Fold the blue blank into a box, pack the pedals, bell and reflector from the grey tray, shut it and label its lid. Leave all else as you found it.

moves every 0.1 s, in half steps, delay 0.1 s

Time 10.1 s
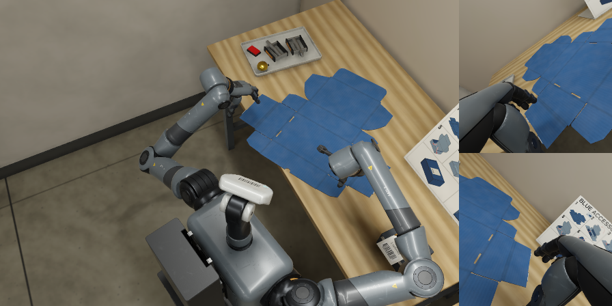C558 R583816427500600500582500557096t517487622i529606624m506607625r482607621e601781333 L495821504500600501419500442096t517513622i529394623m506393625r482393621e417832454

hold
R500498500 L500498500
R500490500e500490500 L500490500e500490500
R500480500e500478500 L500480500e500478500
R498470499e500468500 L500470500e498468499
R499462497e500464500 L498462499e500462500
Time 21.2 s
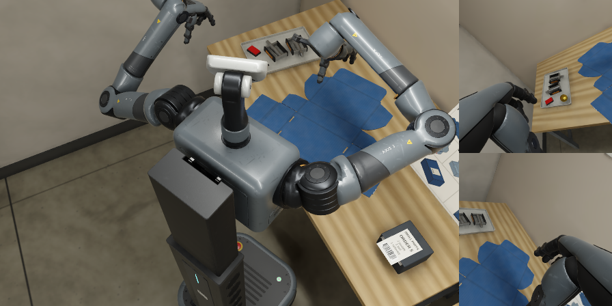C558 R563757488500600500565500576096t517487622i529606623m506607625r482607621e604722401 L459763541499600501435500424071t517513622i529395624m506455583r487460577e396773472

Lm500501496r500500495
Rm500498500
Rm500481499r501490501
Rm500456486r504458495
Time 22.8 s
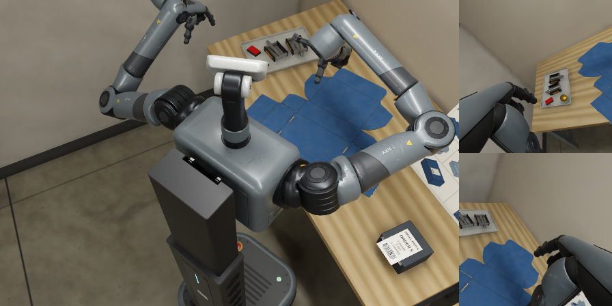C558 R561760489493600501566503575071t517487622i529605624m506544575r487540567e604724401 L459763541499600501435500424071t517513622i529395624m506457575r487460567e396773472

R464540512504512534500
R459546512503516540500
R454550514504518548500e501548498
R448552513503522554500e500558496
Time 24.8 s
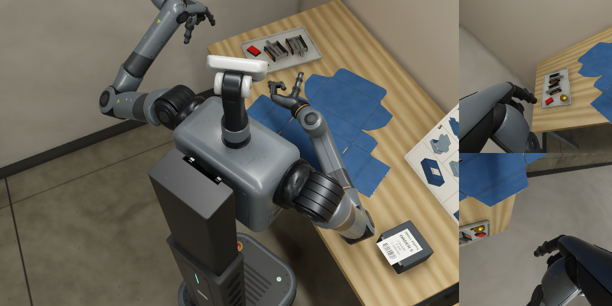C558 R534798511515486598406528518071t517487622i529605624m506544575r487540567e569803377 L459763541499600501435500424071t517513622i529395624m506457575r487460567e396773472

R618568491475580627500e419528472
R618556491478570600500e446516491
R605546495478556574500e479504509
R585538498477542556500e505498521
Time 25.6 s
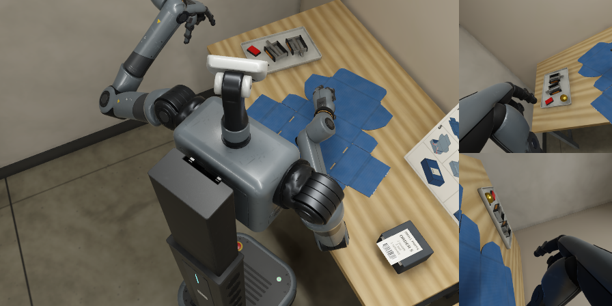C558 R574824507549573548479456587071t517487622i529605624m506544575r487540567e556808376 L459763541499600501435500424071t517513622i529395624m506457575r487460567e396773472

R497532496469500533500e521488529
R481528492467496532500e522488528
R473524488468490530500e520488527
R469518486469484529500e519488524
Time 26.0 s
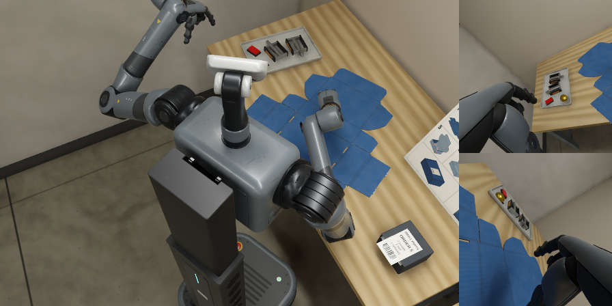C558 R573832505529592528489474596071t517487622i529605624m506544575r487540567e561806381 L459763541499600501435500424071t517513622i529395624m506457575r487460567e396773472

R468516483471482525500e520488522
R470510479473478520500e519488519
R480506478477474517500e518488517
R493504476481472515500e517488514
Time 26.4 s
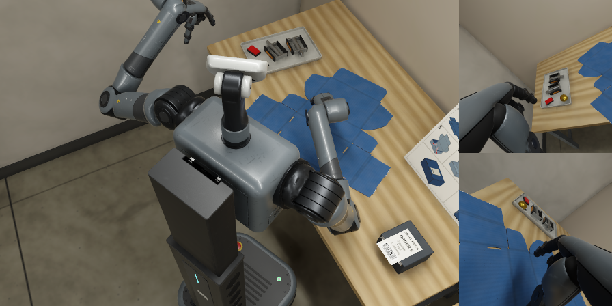C558 R566836501509599510480492598071t517487622i529605624m506544575r487540567e565804386 L459763541499600501435500424071t517513622i529395624m506457575r487460567e396773472

R504504475484470509500e517488511
R515502476488470505500e516490509
R522498480495472502500e515492506
R525498484499476502500e512494502
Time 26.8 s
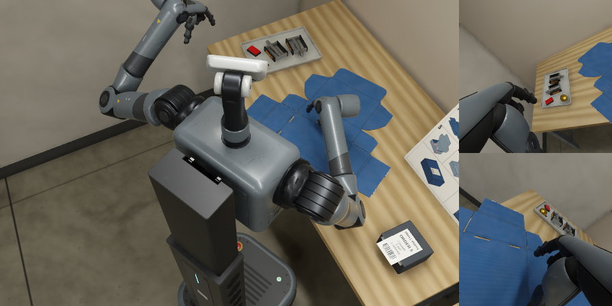C558 R565836496500600499459501591071t517487622i529605624m506544575r487540567e568801388 L459763541499600501435500424071t517513622i529395624m506457575r487460567e396773472

R525498488500480500500e511494501
R522500489500482500500e510494503
R516498491502486501500e506496501
R513498493503490499500
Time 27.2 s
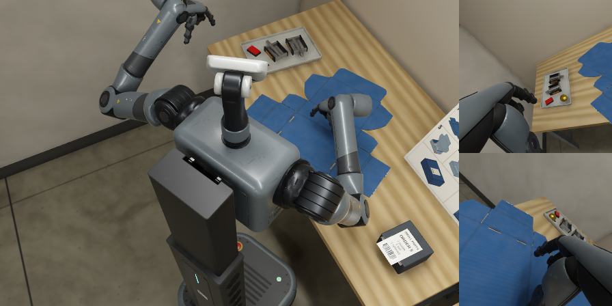C558 R570836493500600499445501583071t517487622i529605624m506544575r487540567e571800389 L459763541499600501435500424071t517513622i529395624m506457575r487460567e396773472

R509500496501494498500
hold
hold
hold
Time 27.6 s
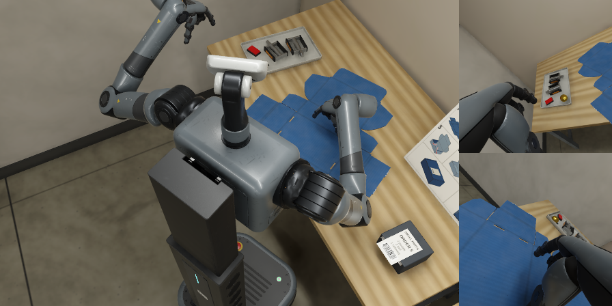C558 R572836492500600500441500580071t517487622i529605624m506544575r487540567e572800388 L459763541499600501435500424071t517513622i529395624m506457575r487460567e396773472

hold
L501502503500498500500
L505510507500494500500
L509518514500490500500
L514524521502486501500
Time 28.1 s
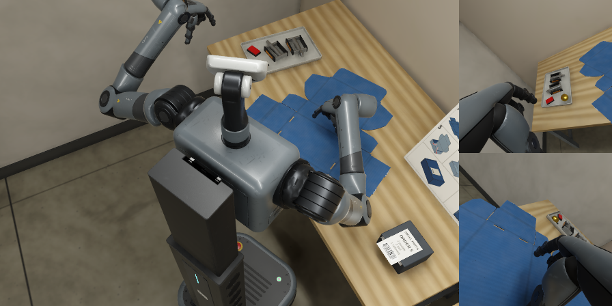C558 R572836492500600500441500581071t517487622i529605624m506544575r487540567e572800388 L460764542499600500437500422071t517513622i529395624m506457575r487460567e396773472

L517534527503482504500e506504506
L521542529504480502500e507508504
L524548531505478503500e507508504
L529554531508476502500
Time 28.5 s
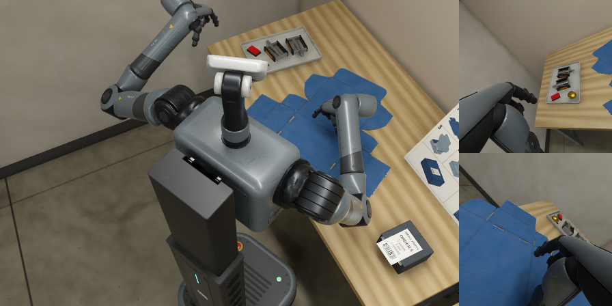C558 R572836492500600500441500581071t517487622i529605624m506544575r487540567e572800388 L464772548498600502449500414071t517513622i529395624m506457575r487460567e397774473

L533560531512476504500
L538566527514478503500
L543570521519482503500
L551572511521486502500e504510500
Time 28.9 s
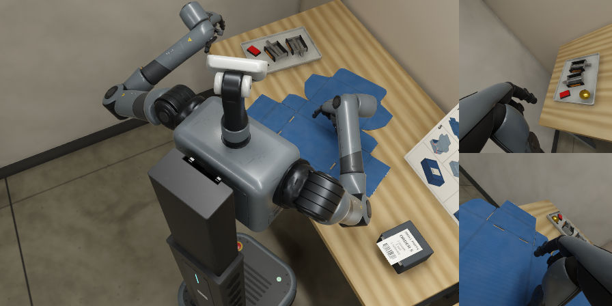C558 R572836492500600500441500581071t517487622i529605624m506544575r487540567e572800388 L471785554494599510464507407071t517513622i529395624m506457575r487460567e399775475

L556574501522490501500e504506500
L562574490526496498500e504506497
L570574476527504496500e504508497
L572572459528512495500e502508496
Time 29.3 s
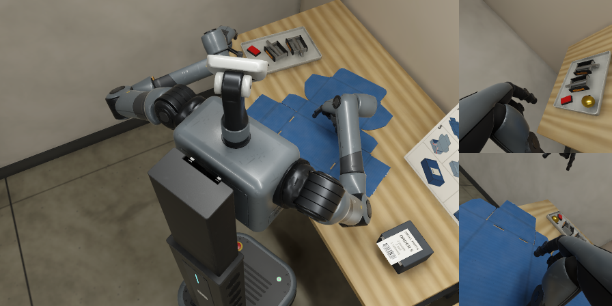C558 R572836492500600500441500581071t517487622i529605624m506544575r487540567e572799388 L483801554492596527469523408071t517513622i529395623m506457575r487460567e400776475

L575568445524518493500e503508495
L576566427521522491500e501506494
L575564411520528488500e501504494
L572564396516534488500e498504495
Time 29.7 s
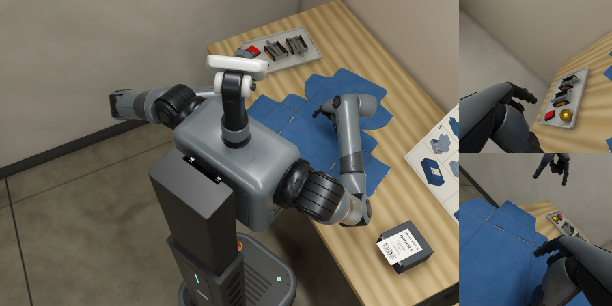C558 R572836492500600500441500581071t517487622i529605624m506544575r487540567e572799388 L500816542502590544458541419071t517513622i529395623m506457575r487460567e401778474

L568562382509538487500e498504495
L557560374505538487500e498502495
L548556365499540488500e497500496
L537552363496538491500e497500496
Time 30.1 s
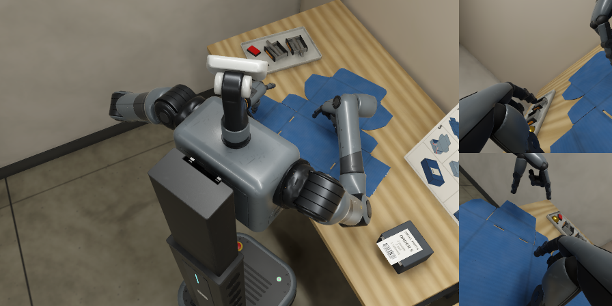C558 R572836492500600500441500581071t517487622i529605624m506544575r487540567e572800388 L514829515523586546442550436071t517513622i529395623m506457575r487460567e401779473

L527546367495536493500e497500496
L517540375493534492500e496496498
L509534387492532493500e496496500
L502526403491526495500e496496500
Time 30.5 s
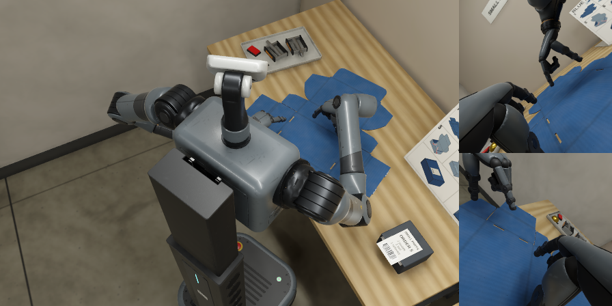C558 R572836492500600500441500581071t517487622i529605624m506544575r487540567e572800388 L519839487538586535430551450071t517513622i529395623m506457575r487460567e401780472

L499520422492520498500e497498501
L496514444494516499500
L497508467496510500500
L499504486
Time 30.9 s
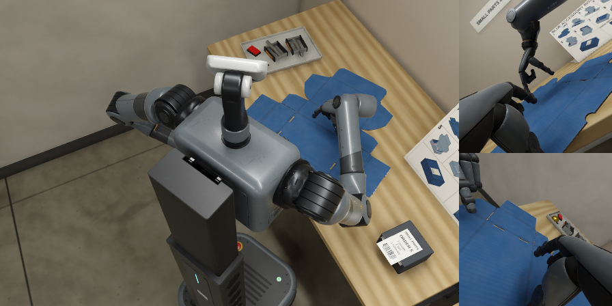C558 R572836492500600500441500581071t517487622i529605624m506544575r487540567e572800388 L518843471544587525424550458071t517513622i529395623m506457575r487460567e400780472

L500500496500502500500
hold
hold
hold
hold
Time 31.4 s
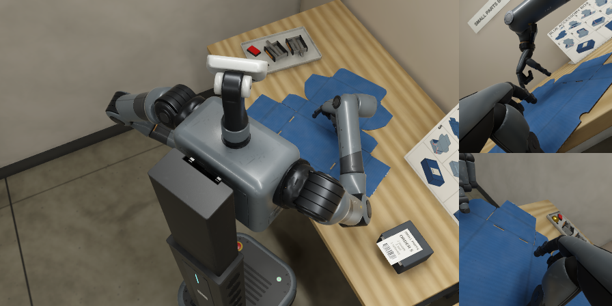C558 R572836492500600500441500581071t517487622i529605624m506544575r487540567e572800388 L518844470544587524424550459071t517513622i529395623m506457575r487460567e400779471

Rt500504501i499491501 Lt500496501i499509501
Rt500509502i499486502 Lt500491502i499514502
Rt500511502i499486500 Lt500489502i499516498
Rt500509500i500494500 Lt500488500i499513492
Rt500505500i500497499 Lt500489495i499512486
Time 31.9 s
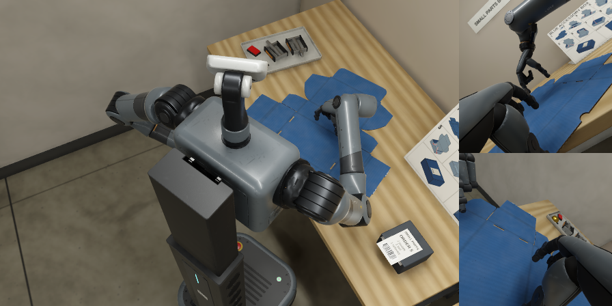C558 R572836492500600500441500581054t517496624i528590625m506544575r487540567e572800388 L518843470544587524424550459053t517503624i527411624m506457575r487460567e400779471

Rt500503499 Lt500490492
Rt500503500i500498500 Lt500488485
Rt500508501i500492500m500500498r500500499 Lt500489493i500503500m500500499r500500499
Rt500503499i500500499m500500499r500501500 Lt500502500i500500499
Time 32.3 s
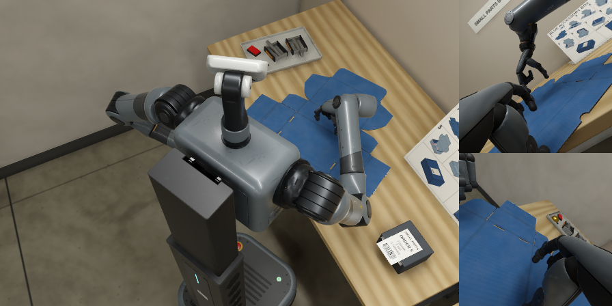C558 R572836492500600500441500581049t517501623i527589624m506544575r487540567e572800388 L518843470544587524424550459033t517488613i527421611m506457575r487460567e400779471

Rr500501500 Lt500499497i500501498
Rm500500501r500500501 Lt500494498i499506498m500500499
Ri500502500 Lt500501498i500500499m500499500
Rr500499500 Lt500500499i500501500
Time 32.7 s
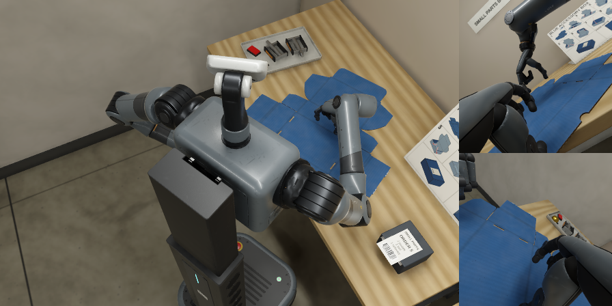C558 R572836492500600500441500581046t517504622i527589623m506544575r487541567e572800388 L518843470544587524424550459027t517484611i527424610m506456574r487460566e400779471

Lt500502497i500497499m500500501
hold
hold
R499526497 L499528502503500495500
R499554493 L499558502506500489500
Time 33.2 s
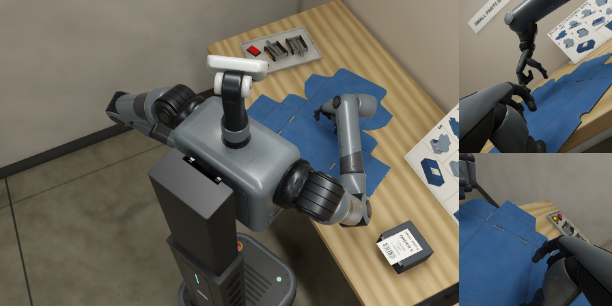C558 R572836492500600500441500581046t517504622i527589623m506544575r487540567e572800388 L518844470544586524424550459030t517486608i527422609m506456575r487460566e400779471

R500568491 L499570502505500487500
R501562494 L499564502505500487500
R500538496 L497540501
R501514498 L498514499501500498500
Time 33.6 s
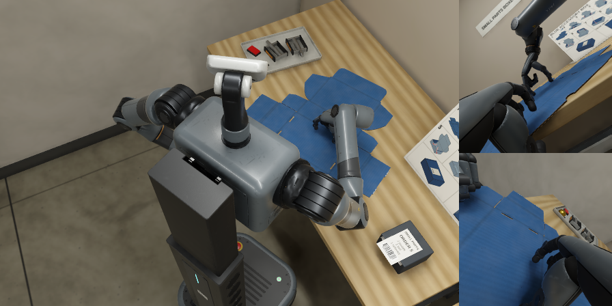C558 R572850490500600500441500581046t517504622i527589623m506544575r487540567e570801387 L518858470552581527429559461030t517486608i527422609m506456575r487460566e404785470

R500500500
hold
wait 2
R500502500
R501508498
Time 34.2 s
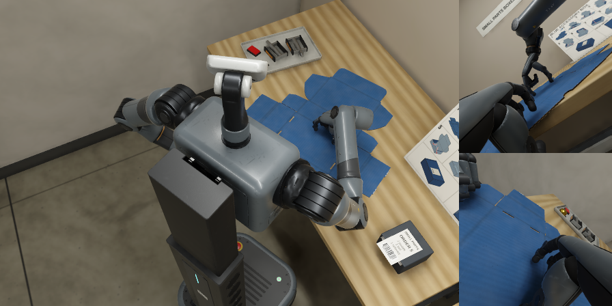C558 R572850490500600500441500581046t517504622i527589623m506544575r487540567e569801387 L518858470552581527429559461030t517486608i527422609m506456575r487460566e405786470

R500512500
R500514500
R500514500
R500520500499500502500t499500500
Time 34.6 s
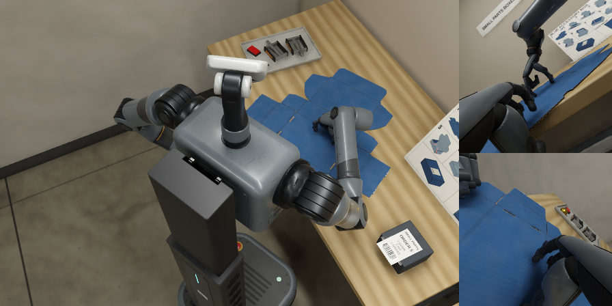C558 R572852490500600500441500581047t517503622i527589623m506544575r487540567e569801387 L518858470552581527429559461030t517486608i527422609m506456575r487460566e405786470

R501522498
R501524498
R501526498t499501500
Ri500501501
R502526496t499502500
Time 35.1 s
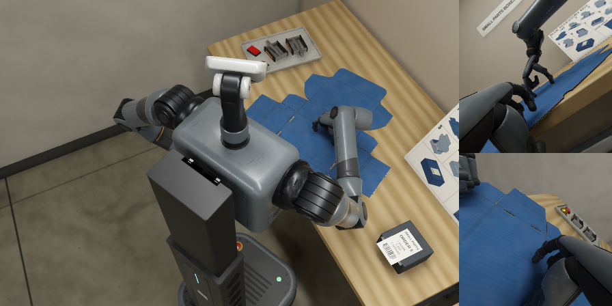C558 R572852490500600500441500581047t517502622i527588623m506544575r487540567e569801388 L518858470552581528429559462030t517486608i527422609m506456575r487460566e405786470

hold
hold
Rt499502500 L515502522
Ri500502500 L527500538499498502500
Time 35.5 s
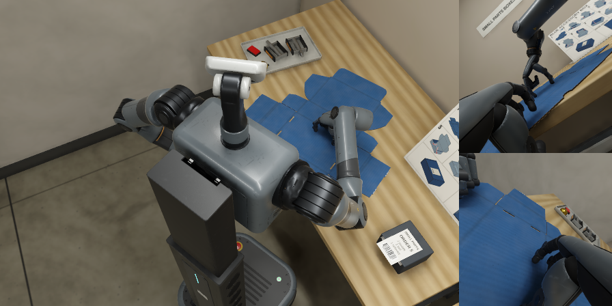C558 R572852490500600500441500581047t517503622i527588624m506544575r487540567e569801387 L518858470552581528429559462030t517486608i527422609m506456575r487460566e405786470

R501528498t498503500 L533496536497494505500e515510506
L530492525493490512500
L525484513489484517500
L520480504485478519500
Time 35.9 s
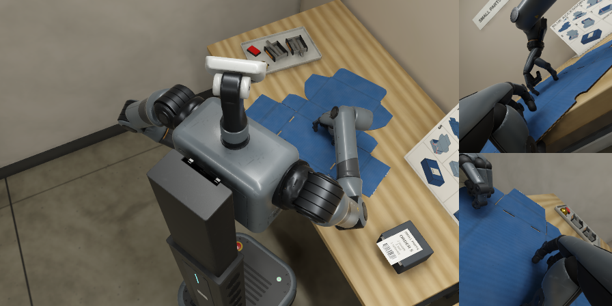C558 R572852490500600500441500581047t517503623i527588624m506544575r487540567e569801388 L524857476546584528428554456030t517486608i527422609m506456575r487460566e408788471

L522480501483476523500
Ri500503500 L529482497483476523500
Rt498504500 L535482494481476522500
L541480491481478519500t502498499
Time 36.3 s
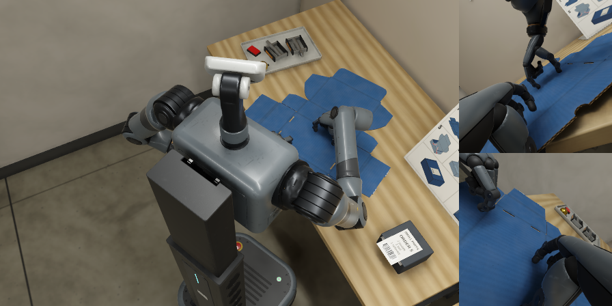C558 R572852490500600500441500581047t517503623i527588624m506544575r487540567e569801388 L527854475527593524430536438032t515488609i527422609m506456575r487460566e411794463

Rt498504499 L549472494484484517500t505496498
Ri500504500 L546468504488492514500t504496498
L546458520494508506500
Rt499503500 L547456535500524500500t503497498
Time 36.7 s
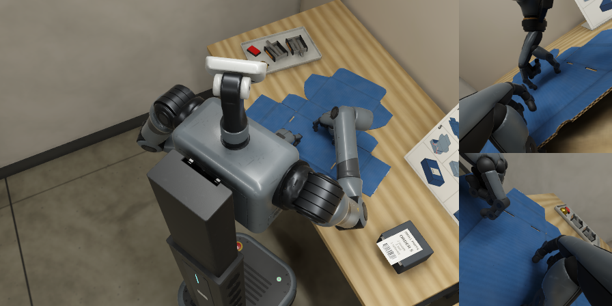C558 R572852490500600500441500581047t516504622i527589624m506544575r487540567e569801388 L535848474515598516432522430031t517486609i527422609m506456575r487460566e421802460

L549464544507530492500
L550474550509526487500t502497498e513482555
L550490554509516487500
Rt500503500 L547502555508508489500
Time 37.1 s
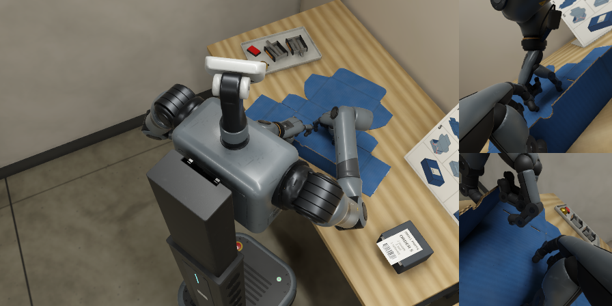C558 R572852490500600500441500581046t516504622i527589624m506544575r487540567e569801387 L544842482524596517422529445030t519485608i527422609m506456575r487460566e424799470

Rt500502500 L531506539507502492500
L508502515501502498500t499500499
L480500478492504511500t498501499
Ri500502500 L462500452486506522500
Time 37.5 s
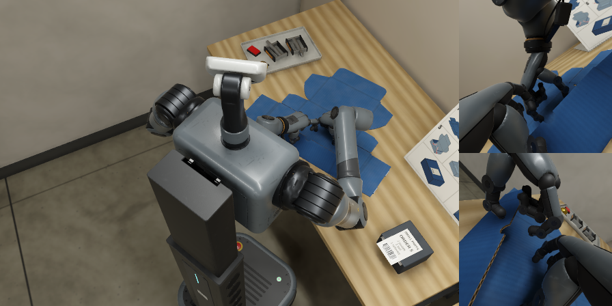C558 R572852490500600500441500581046t516504622i527589624m506544575r487540567e569801388 L549842486527595518421532448027t520483607i527422609m506456575r487460566e427799473

L471502461488506518500t498502500
Rt500502500 L489502487t498502500
Lt498503500
Rt500503500
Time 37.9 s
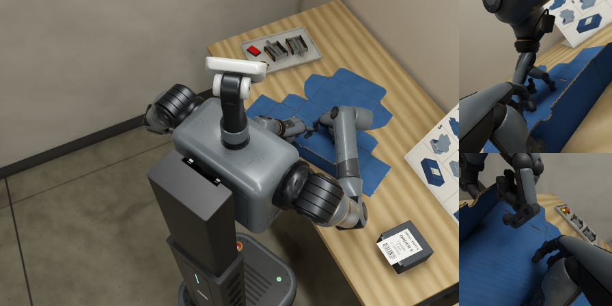C558 R572852490500600500441500581046t516504622i527589624m506544575r487540567e569801388 L543842479518598511417521449029t518484607i527422609m506456575r487460566e425797474

hold
hold
Rt501504501 L503504506
Ri500502501 L504504509
L504504509
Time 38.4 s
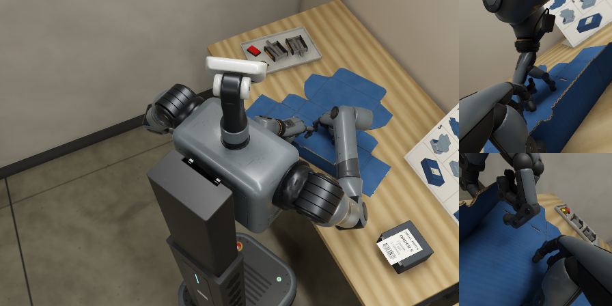C558 R572852490500600500441500581046t516504622i527589624m506544575r487540567e569801388 L543842479517598511417521448030t517486608i527422609m506456575r487460566e425797474

Rt501505500
L503502506500500500500
Ri500503500
hold
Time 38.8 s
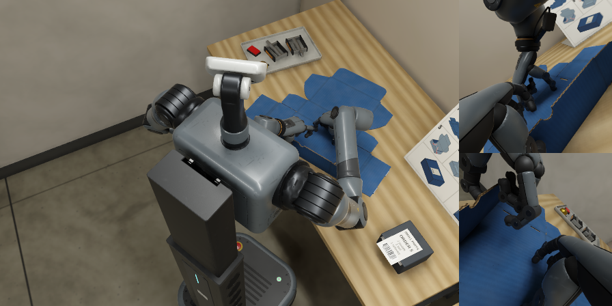C558 R572852490500600500441500581046t517503623i527588624m506544575r487540567e569801388 L543842480517598511417521448030t517486608i527422609m506456575r487460566e425797474

Rt501505501 Lt499502501i500498502
Rt501506501 L502504505493502505500t499509510i500493510e502490517
Ri500503499 L499504506484504509500t499516515i500491515
L496504507477504513500t500520513i501484513
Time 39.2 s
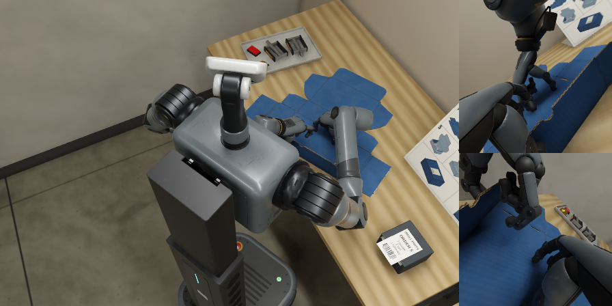C558 R572852490500600500441500581046t517504623i527589624m506544575r487540567e569801388 L543842480516598509416519448034t516489610i527419612m506456575r487460566e426796476

L496504507476504514500t502517505i502483506
L497504505476506514500t503513499i502485501
L497504505476506514500t502508498i501491499
Rt502507500 L496504507476506514500t501505498
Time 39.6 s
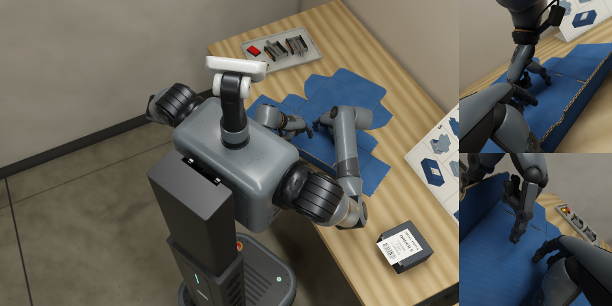C558 R572852490501600500441501581047t517504623i527589623m506544575r487540567e569801388 L542843480507600493414502449067t518511623i529398625m506456575r487460566e428793482

L496504507477504513500
L496506507477504513500t499499500
Rt502507501 L496506507476506514500
L499506506477506513500t498497501
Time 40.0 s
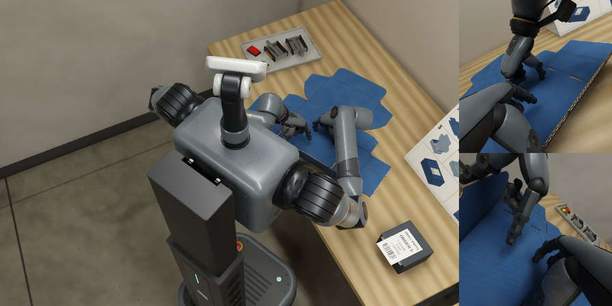C558 R572852490500600500441501581046t517504623i527589623m506544575r487540567e569801388 L540843480496597476413485453074t519516620i529395624m506456575r487460566e430789487

Rt502507501i500502501 L499508506478504511500t498497501
L500518509484502509500t498497501
L502528508
L502526508t497497501
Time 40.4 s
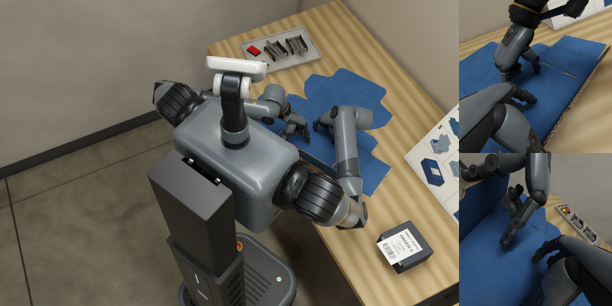C558 R572852490500600500441500580046t517504623i527589624m506544575r487540567e569801388 L539845480488592463414471458073t519515621i529395624m506456575r487460566e433787491

Lt497495502
hold
hold
Lt498497500
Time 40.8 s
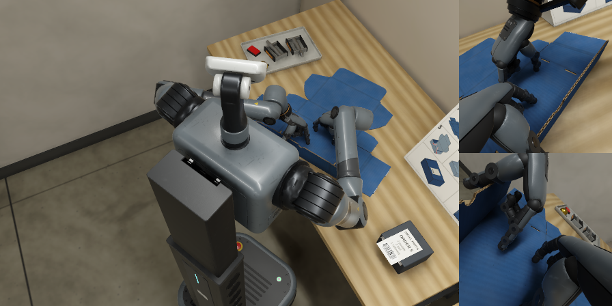C558 R572852490500600500441500580046t517504623i527589624m506544575r487540567e569801388 L539847481487592462414471459071t517512622i529395624m506456575r487460566e434788491

L500512504
L500518504
L501522503t498497501
L501522503
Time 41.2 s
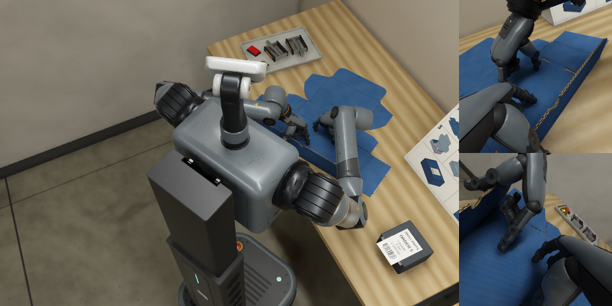C558 R572852490500600500441500580046t517504623i527589624m506544575r487540567e569801388 L539848481487592462414471459071t516513621i529395624m506456575r487460566e434788491

Ri500502499 L501526503t498499500
L498526504t498500499
L496528503t499500499
R499528497501500503500 L496530503t499499500
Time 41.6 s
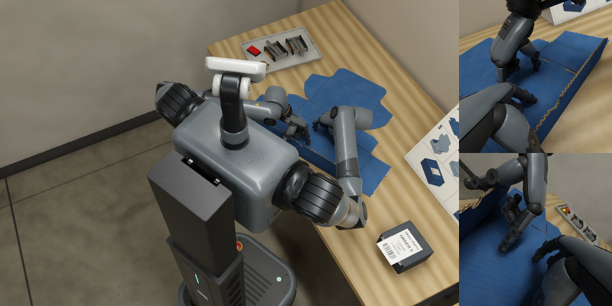C558 R572852490501600500441501581046t517504623i528590623m506544575r487540567e569801388 L540848481487592462414471459076t516518619i529395624m506456575r487460566e435788491

hold
R499530497 Lt498497501
Ri500500501 Lt497496501
Rt503507501
hold
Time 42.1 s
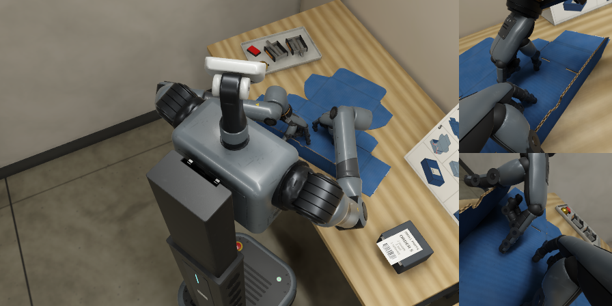C558 R572852490501600500441501580046t516504623i528590623m506544575r487540567e569801388 L540848481487592463414471459080t517522617i529395624m506456575r487460566e435788491

hold
L497510501496500503500t497495502
Rt504507500 L492512493495502504500t496495502
L492510493494502503500
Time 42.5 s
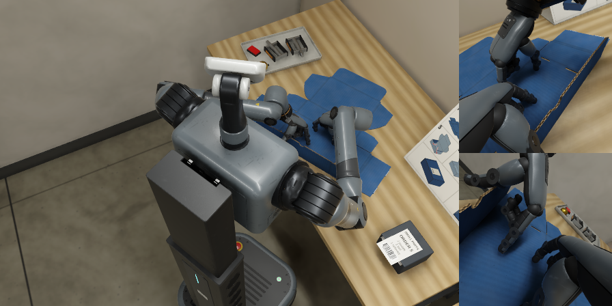C558 R572852490501600500441500580046t516504623i527589624m506544575r487540567e569801388 L539848481485591462414469459079t516521617i529395624m506456575r487460566e435788491

Rt504507500 L492504493494502503500t498497501
R499530497i500499500 L496502498t499497501
R499528497 L499504502499500502500
Lt500498501
